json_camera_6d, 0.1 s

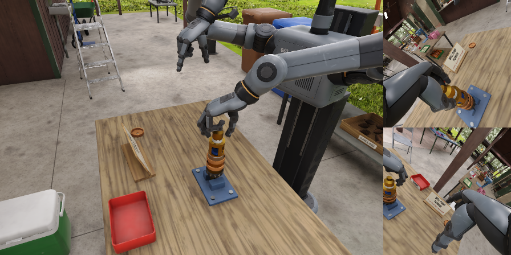R 2 -217 798, 0 82 58, -84 31 -45, 71, tips 17 -13 122, 29 105 124, 6 44 75, -13 40 67. L 76 11 684, -1 82 57, 99 7 -9, 40, tips 16 -18 124, 26 -75 125, 6 -75 124, -13 -41 66. Base. Camera 625, 1 -82 -58
{"right": {"position": [0.002, -0.217, 0.798], "rotation": [0.543, 0.488, -0.684, -0.840, 0.311, -0.445], "gripper": 0.071, "thumb": [0.017, -0.013, 0.122], "index": [0.029, 0.105, 0.124], "middle": [0.006, 0.044, 0.075], "ring": [-0.013, 0.040, 0.067]}, "left": {"position": [0.076, 0.011, 0.684], "rotation": [0.117, -0.570, 0.813, 0.993, 0.073, -0.091], "gripper": 0.040, "thumb": [0.016, -0.018, 0.124], "index": [0.026, -0.075, 0.125], "middle": [0.006, -0.075, 0.124], "ring": [-0.013, -0.041, 0.066]}, "base": [0.000, 0.000, 0.000]}

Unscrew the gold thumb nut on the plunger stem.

{"right": {"position": [0.002, -0.216, 0.798], "rotation": [0.543, 0.489, -0.683, -0.840, 0.311, -0.445], "gripper": 0.071, "thumb": [0.017, -0.013, 0.122], "index": [0.029, 0.105, 0.123], "middle": [0.006, 0.043, 0.075], "ring": [-0.013, 0.040, 0.067]}, "left": {"position": [0.076, 0.014, 0.682], "rotation": [0.457, -0.508, 0.730, 0.889, 0.270, -0.369], "gripper": 0.041, "thumb": [0.016, -0.018, 0.124], "index": [0.026, -0.075, 0.125], "middle": [0.006, -0.075, 0.125], "ring": [-0.013, -0.041, 0.067]}, "base": [0.000, 0.000, 0.000]}
